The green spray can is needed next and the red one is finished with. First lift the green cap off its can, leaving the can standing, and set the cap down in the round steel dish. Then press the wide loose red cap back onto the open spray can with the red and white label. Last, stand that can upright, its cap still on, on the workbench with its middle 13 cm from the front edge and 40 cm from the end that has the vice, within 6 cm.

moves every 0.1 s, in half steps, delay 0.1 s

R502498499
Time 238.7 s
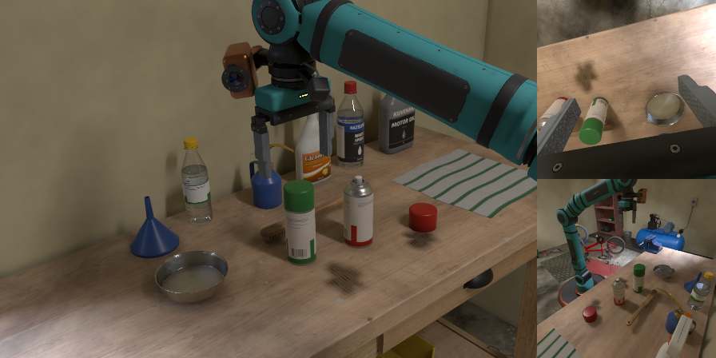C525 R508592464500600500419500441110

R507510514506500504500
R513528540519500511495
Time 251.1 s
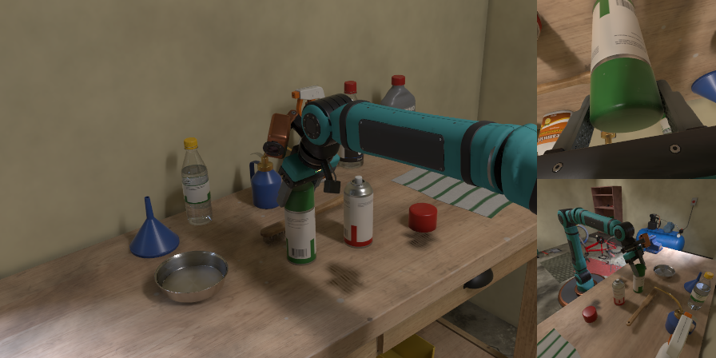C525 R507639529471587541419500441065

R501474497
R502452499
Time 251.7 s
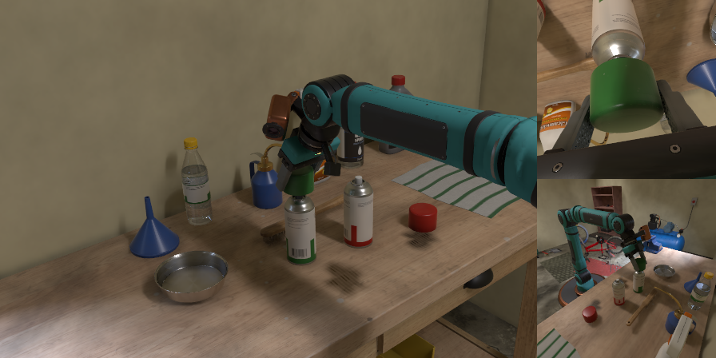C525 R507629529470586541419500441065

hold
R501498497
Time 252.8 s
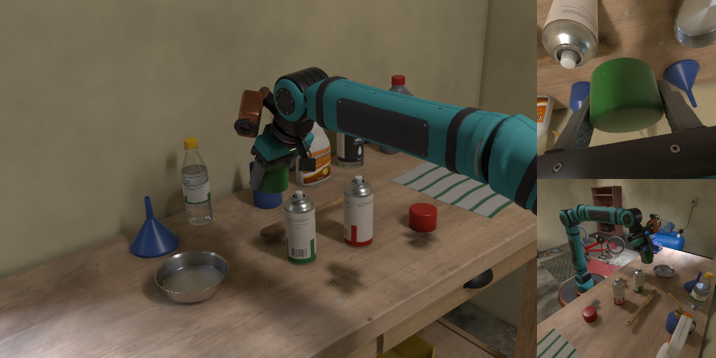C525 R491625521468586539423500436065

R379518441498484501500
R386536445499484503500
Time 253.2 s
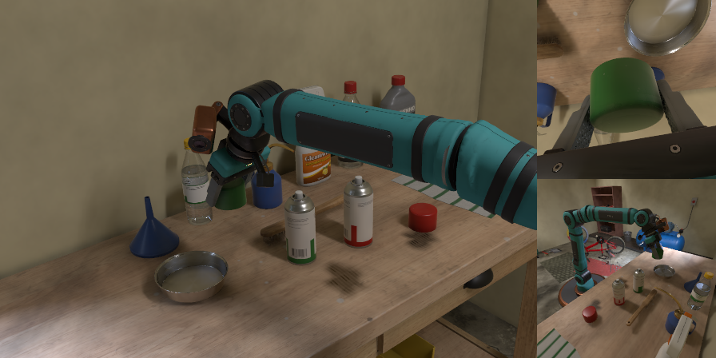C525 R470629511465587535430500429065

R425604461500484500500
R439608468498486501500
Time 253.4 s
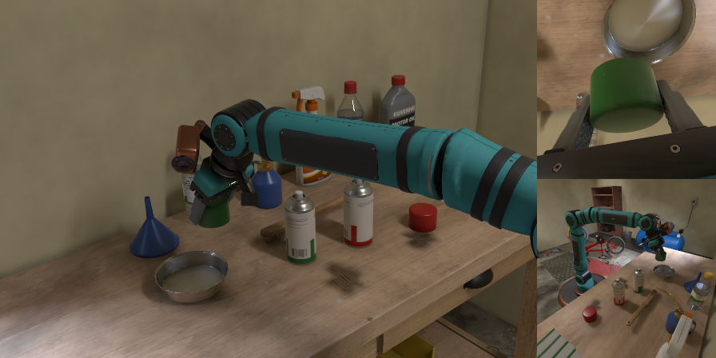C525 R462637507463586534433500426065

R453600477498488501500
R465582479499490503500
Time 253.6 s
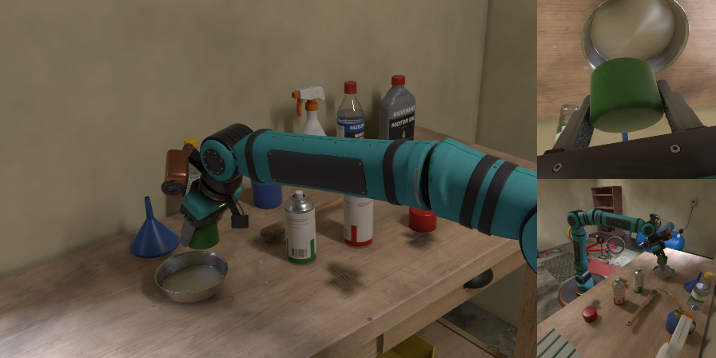C525 R457647505462587532436500423065

R480550487501492502500
hold
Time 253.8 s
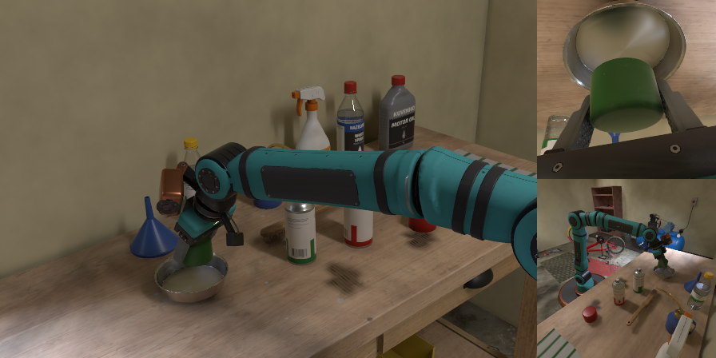C525 R454654503460586531439500421065

hold
hold
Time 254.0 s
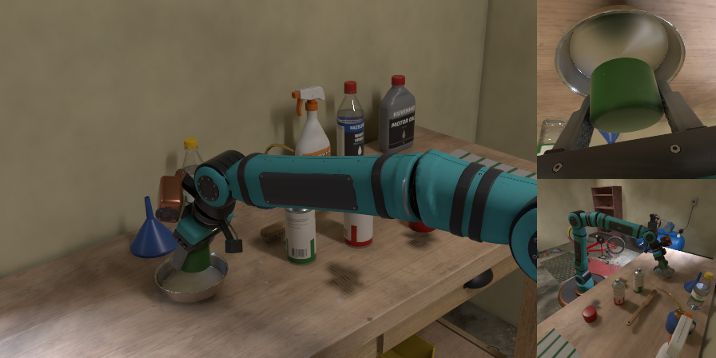C525 R453656503460586531440500420065

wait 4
R504496500
hold
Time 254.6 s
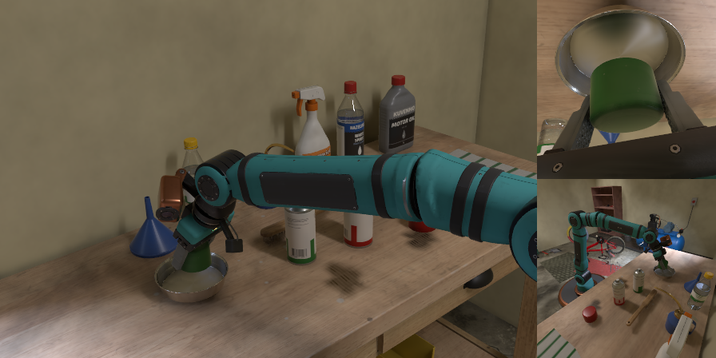C525 R453656503460586530440500420065

hold
hold
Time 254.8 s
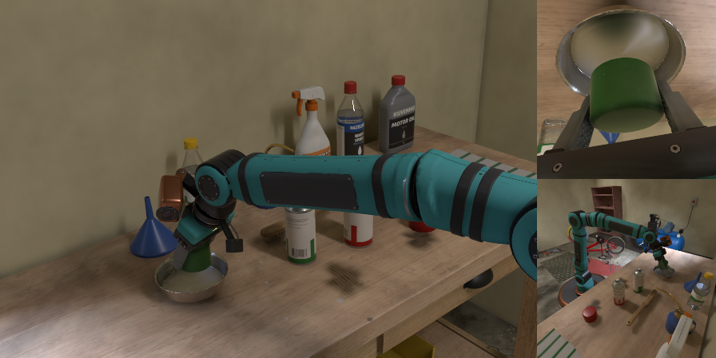C525 R453656503460586530440500420065

R492518506
R484538512
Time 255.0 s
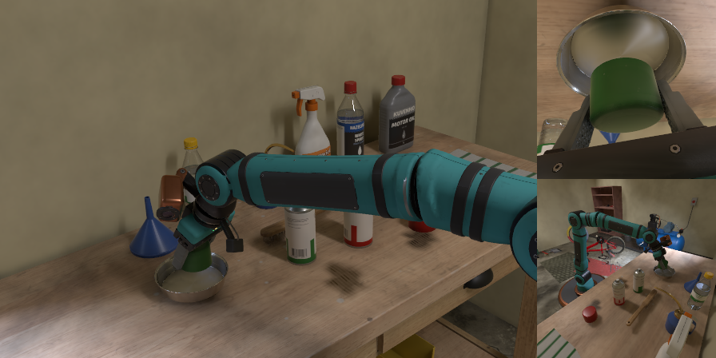C525 R453656503460586531440500420065

R483556515
R487556511
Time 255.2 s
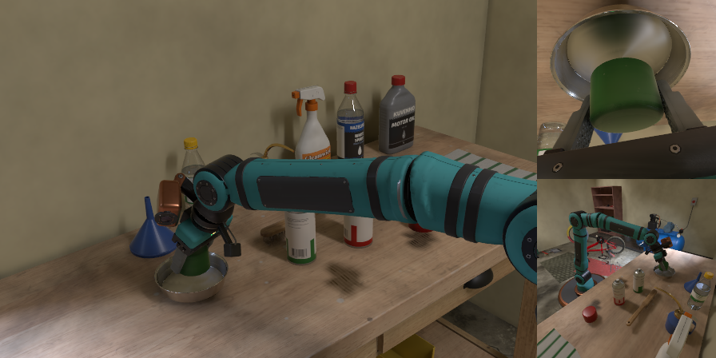C525 R451660504460586530440500420065

R496546504500500500500
R501534502
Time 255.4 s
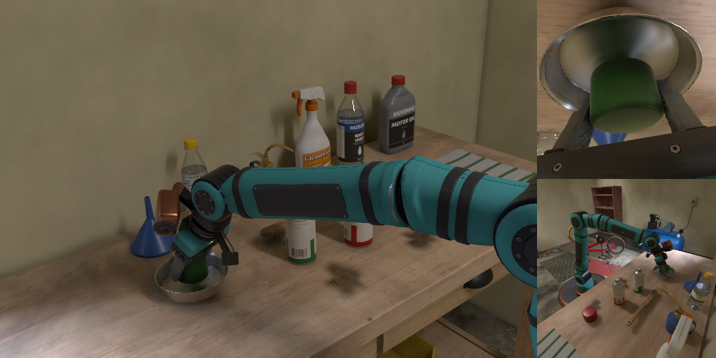C525 R450665505460586530440500420065

R503518501
R504504498500500500515
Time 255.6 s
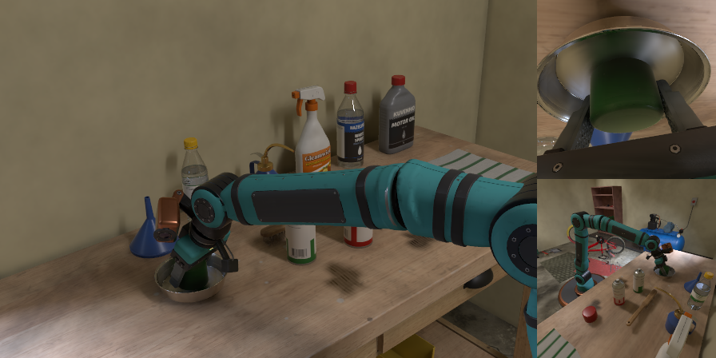C525 R450668505460586530440500420065

R502498499
hold
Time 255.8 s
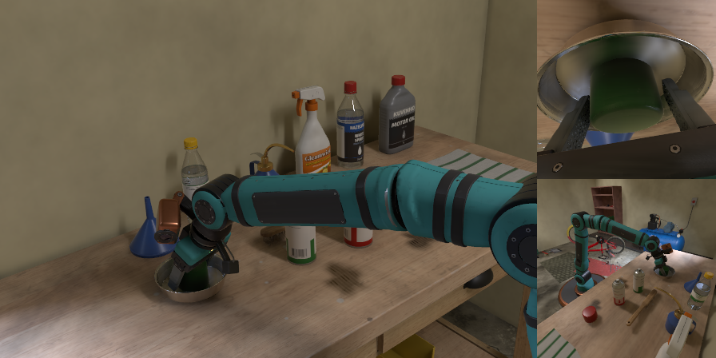C525 R450669505460587530440500420080

hold
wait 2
R505468497
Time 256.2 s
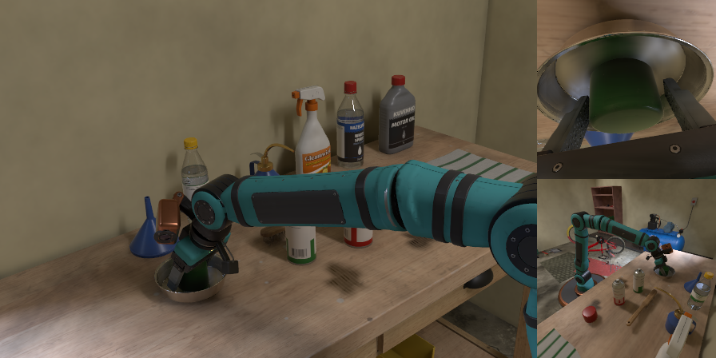C525 R450669505460587530440500420080

R511438495
R530412488500502500500
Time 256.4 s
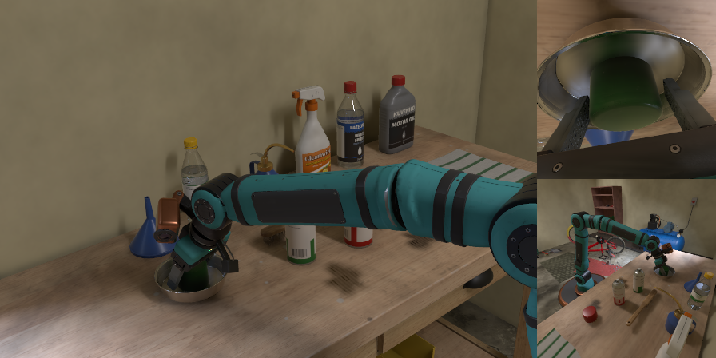C525 R450667505460587530440500420080

R552412479498506501503
R583440470498510501500
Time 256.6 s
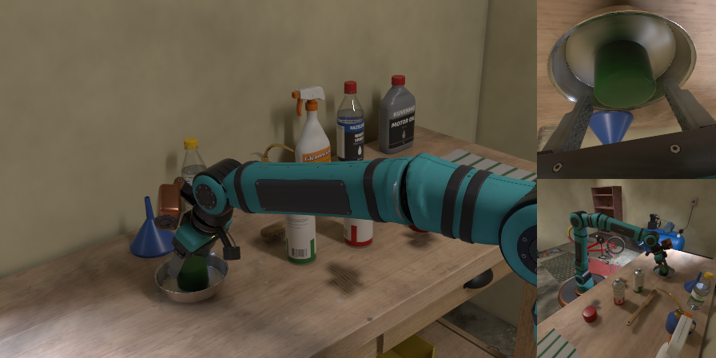C525 R453659504460587530439500421082

R607468463500516500500
R624494461500518500500
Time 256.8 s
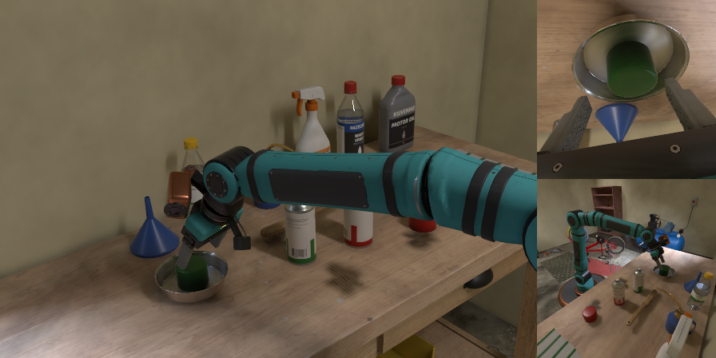C525 R460654501461587531437499423083

R628500461499518498505
R632500468499518498500
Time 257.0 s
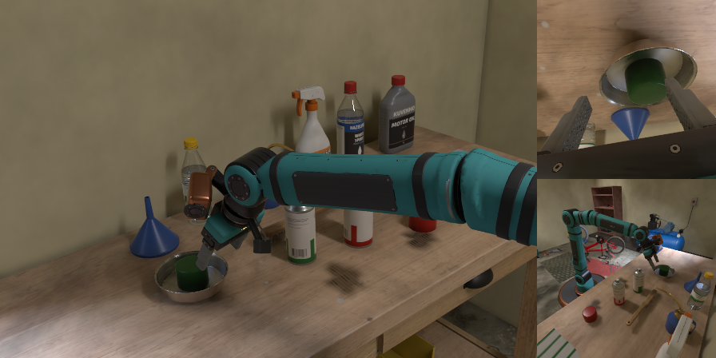C525 R471654498463586534432499426088

R633500476499518498500
R633500490499520498500
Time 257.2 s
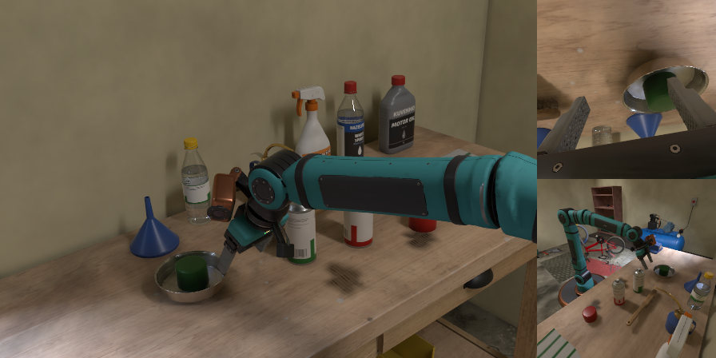C525 R482654495465587535428499430088

R633502499499520498500
R631500513499520498500
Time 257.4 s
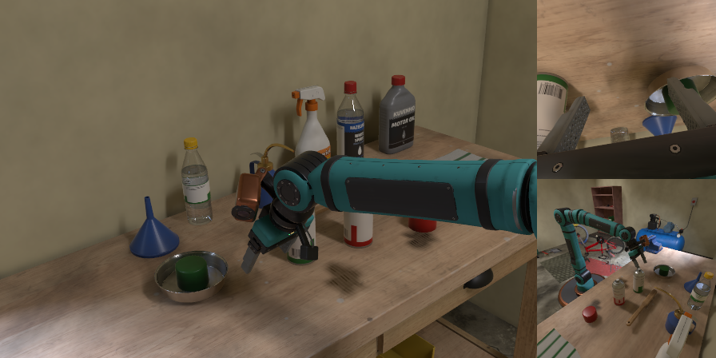C525 R494654495467587537424499434088

R632500524499518498500
R632500533499518498500
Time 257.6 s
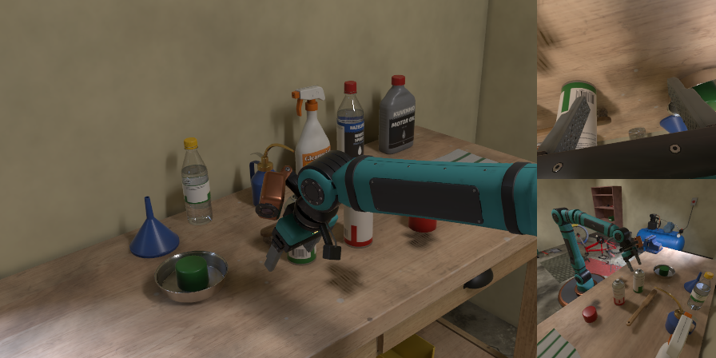C525 R505654496469587539421499439088

R630502538498520496500
R630500541499520498500
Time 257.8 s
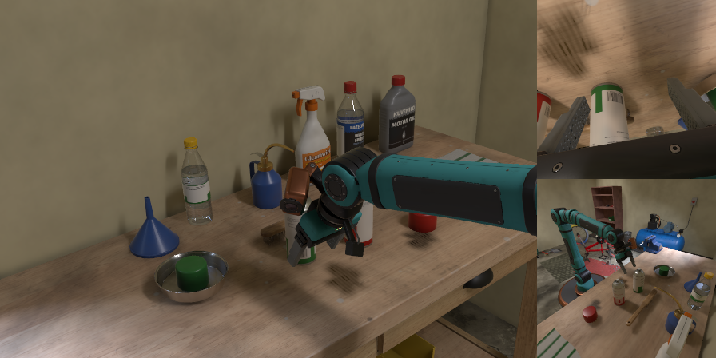C525 R517655499471587540418499443088

R628502542499520498500
R627500544499520498500
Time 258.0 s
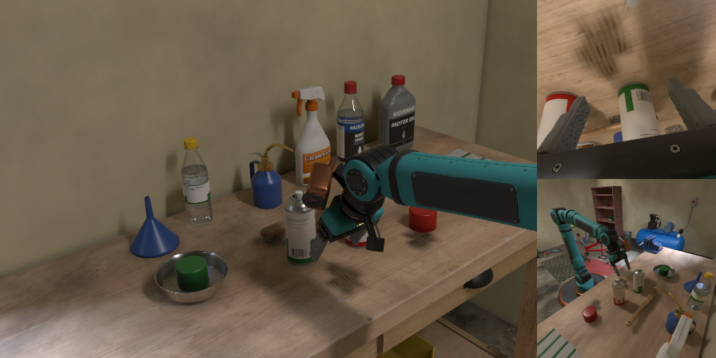C525 R528655503474587541414499448088

R625500550499520498500
R621500559501520497500
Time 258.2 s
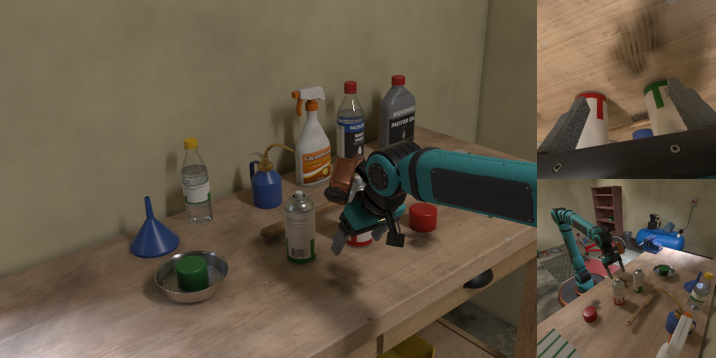C525 R539655506476588542412498453088

R616502568501518497500
R610500577501518497500
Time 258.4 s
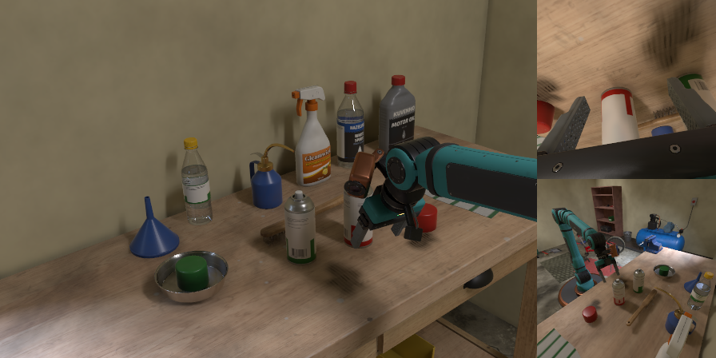C525 R549655512479588543409498459088

R603500587499520498500
R594500596498520496500
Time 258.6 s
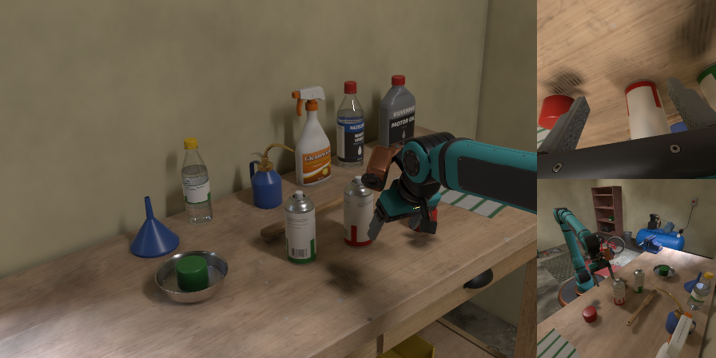C525 R559656518481588544407499463088

R588500601501520497500
R581502605501518497500
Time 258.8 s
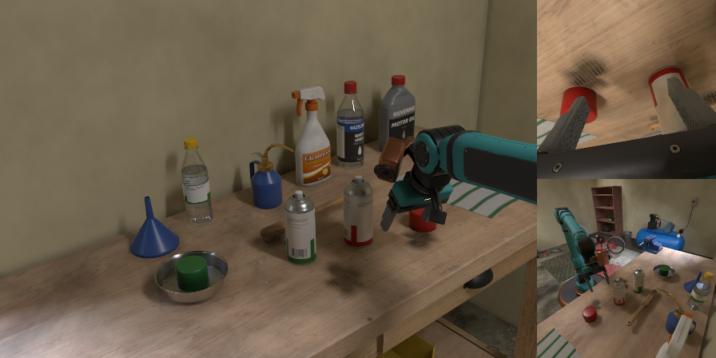C525 R567656527484588544405499469088

R576500603501518497500
R566500592499516498500
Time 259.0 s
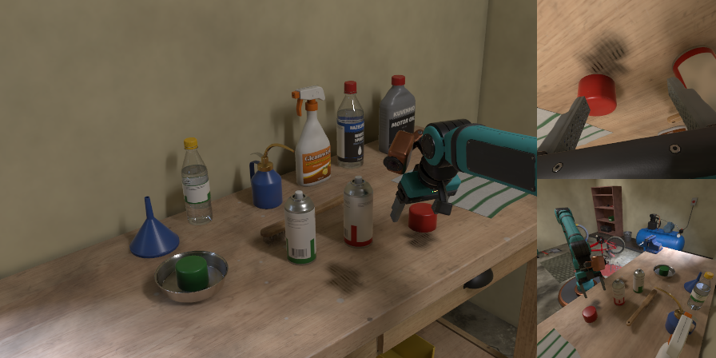C525 R574656536487588545403499474088

R552500574501514497500
R532498547
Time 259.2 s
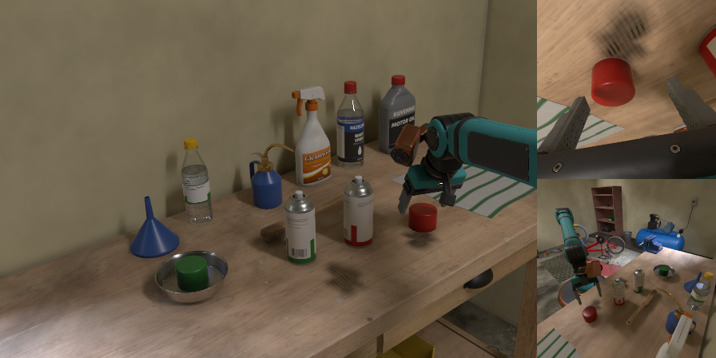C525 R579656544489589545402499479088

hold
hold
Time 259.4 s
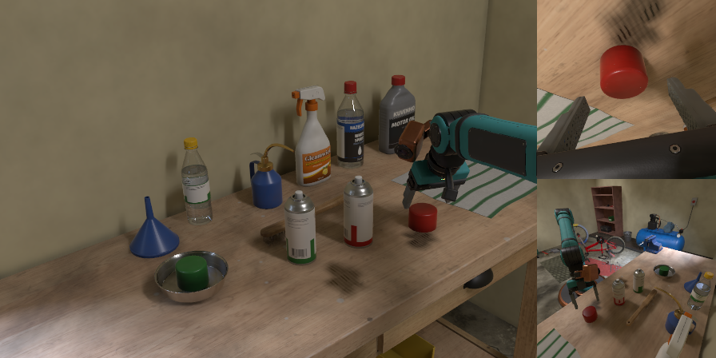C525 R582656548491589546402500481088

hold
hold
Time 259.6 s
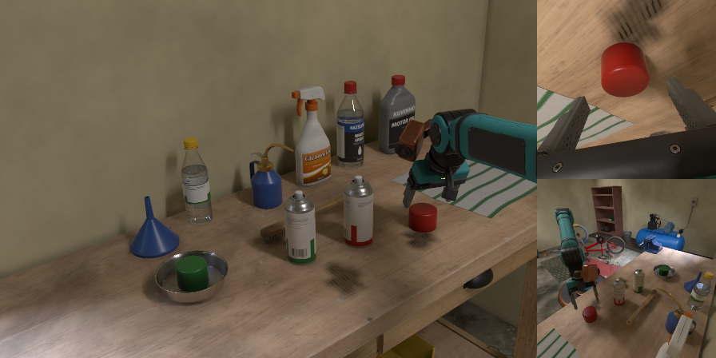C525 R582656548491588546402500482088

hold
hold
R496498497
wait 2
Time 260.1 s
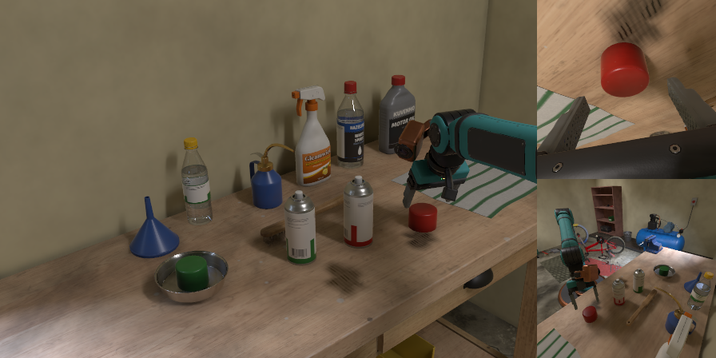C525 R582656549492588546402500482088

hold
R499520507
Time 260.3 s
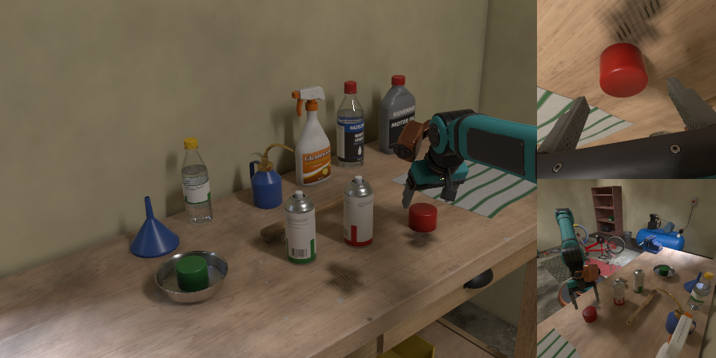C525 R582657549492588546402500482088

R500542518
R499566530
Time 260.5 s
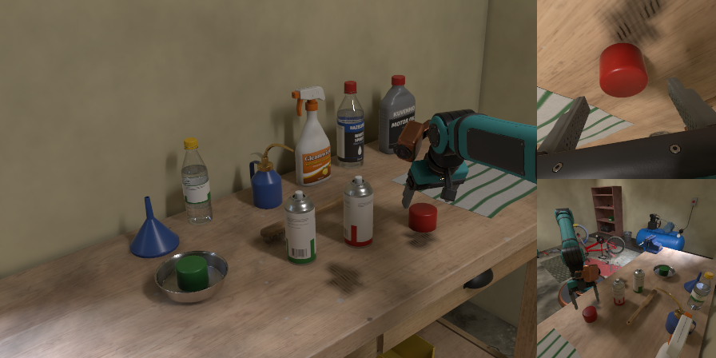C525 R582657549492588546402500482088

R498568532500502500497
R496558529500502500497
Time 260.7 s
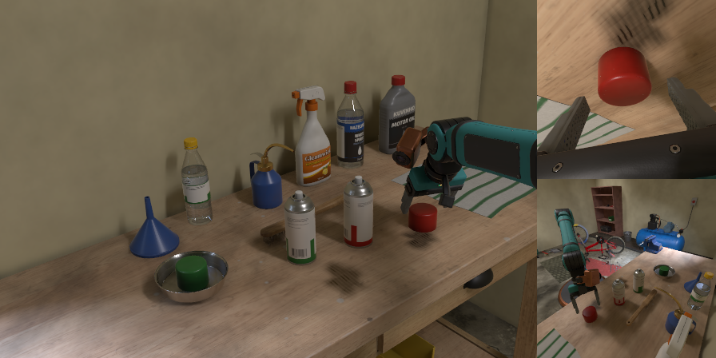C525 R582663551492588546402500482088

R497544521
R498522510
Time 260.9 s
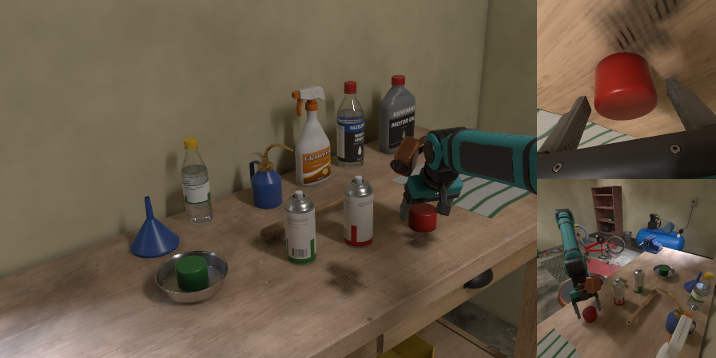C525 R581669554492589546402500482085

R499508503
R499498498
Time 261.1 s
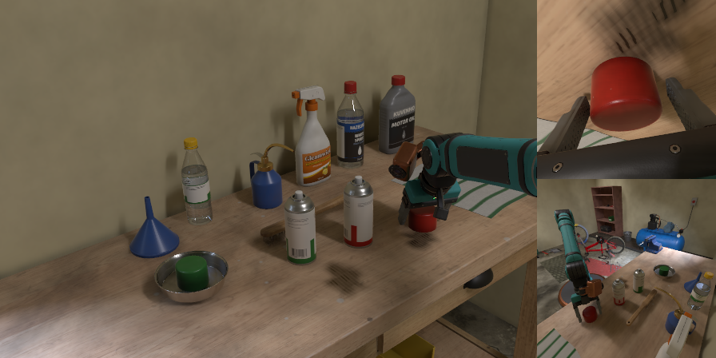C525 R581672556492589546402500482085

R499496498501500502492
hold
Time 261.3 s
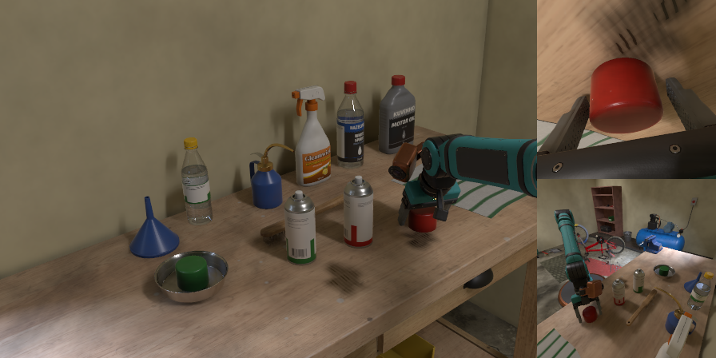C525 R581672556492589546402500482085

hold
hold
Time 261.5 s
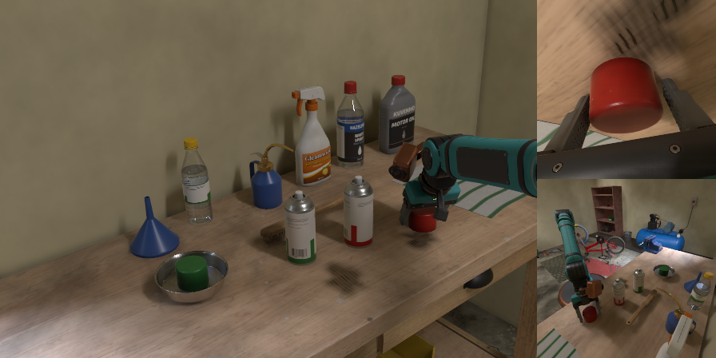C525 R581672556491588546402500482077

R501498497500500500479
hold
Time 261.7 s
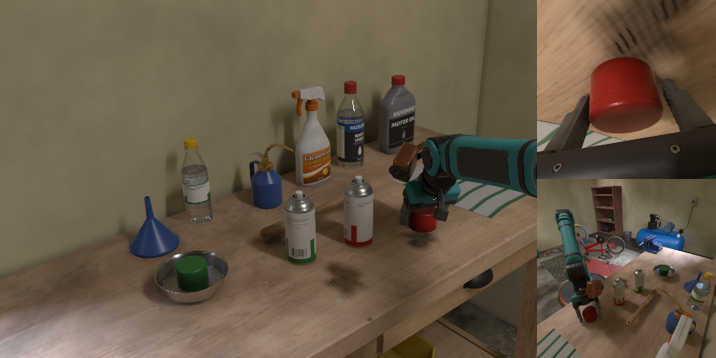C525 R581672556491588546402499482077

hold
hold
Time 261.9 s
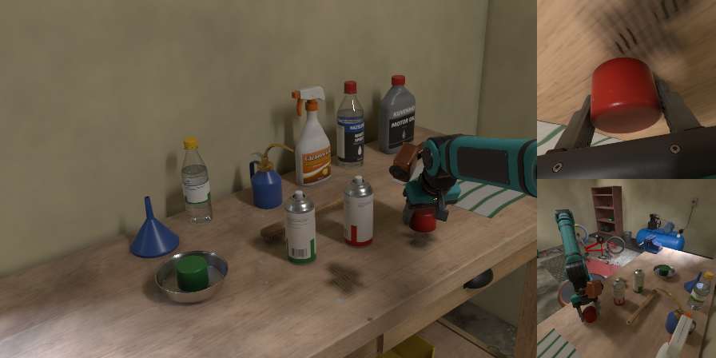C525 R581672556491588546402499482061

hold
hold
R498466496
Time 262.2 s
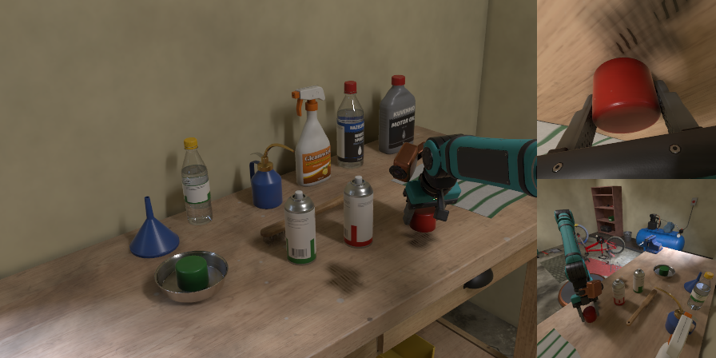C525 R581672556491588546402499482060

R496434496
R486398494502496499500
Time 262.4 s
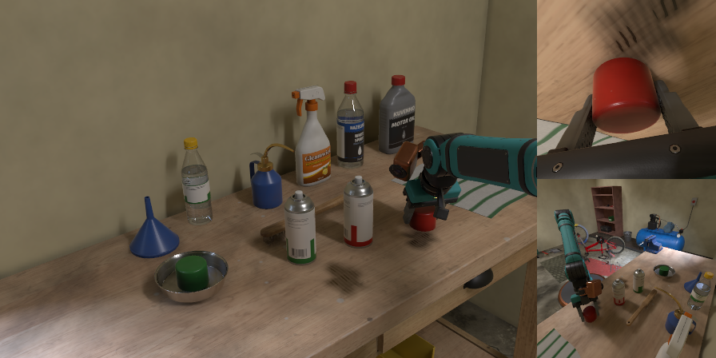C525 R581670556491588546402499482060

R474384488500492500500
R462378486500488500500
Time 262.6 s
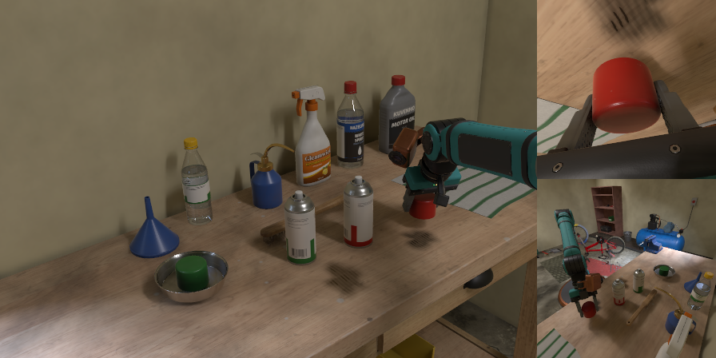C525 R580661556491588546402500481060

R454376483500486500500
R448378481500486500500
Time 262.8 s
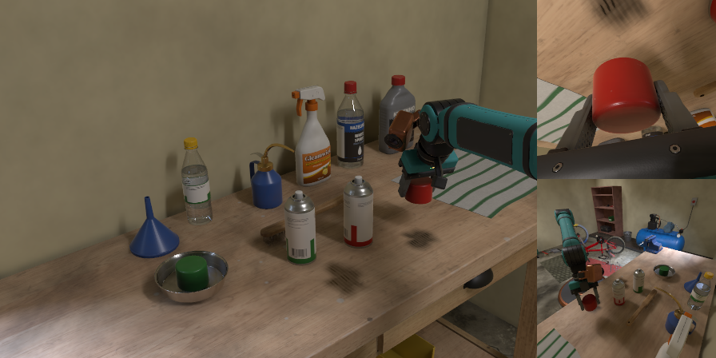C525 R576650554489588545403500478060

R442382477500484500500
R427402465500486500500
